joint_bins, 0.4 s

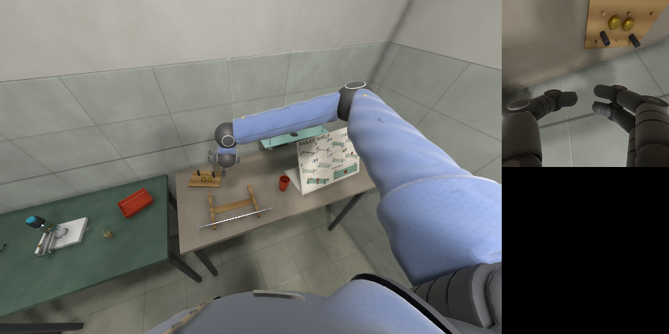R joints 86 22 -104 114 -69 -56 99, 793 43 163, 72 10 -68, 10 96 25, 23, tips 0 -24 158, 15 22 160, -15 22 160. Torso joints 795. Base. Camera 137 -15 789, 67 -9 -74, -14 -99 0

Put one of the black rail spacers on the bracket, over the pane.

111 111 125 113 142 119 132 40 128 128 128 128 128 128 128 128 128 127 128 128 128
